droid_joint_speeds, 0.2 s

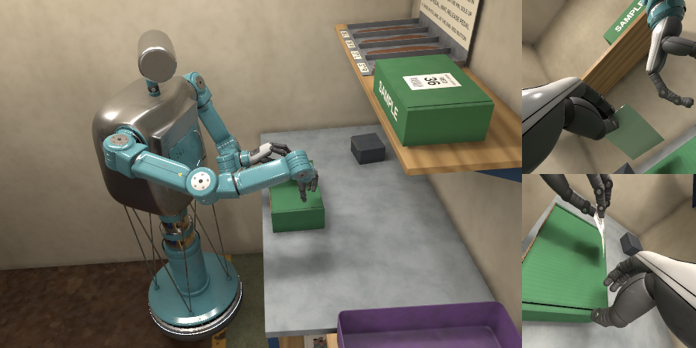R joints 83 10 -58 47 91 -78 -55, 606 -47 1008, 0 2 -100, 11 99 2, 43, tips 15 18 124, 21 76 125, 4 76 126. L joints 28 5 -60 110 -75 -84 63, 507 64 1053, 84 32 -44, -42 -14 -90, 0, tips 15 -45 122, 21 -54 125, 5 -56 124. Torso joints 324. Base. Camera 883 -1094 1901, -31 74 -60, 94 33 -8

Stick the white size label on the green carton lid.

[0.00, 0.00, 0.00, 0.00, 0.00, 0.00, 0.00, 0.55, 0.000, 0.000, 0.000, 0.000, 0.000, 0.000, 0.000, 0.000, 0.000, -0.08, -0.07, -0.21, -0.42, -0.48, -0.06, 0.52, 1.00, 0.000, 0.000, 0.000, 0.000, 0.000, 0.000, 0.000, 0.000, 0.000, 0.000, 0.000, 0.000, 0.00]
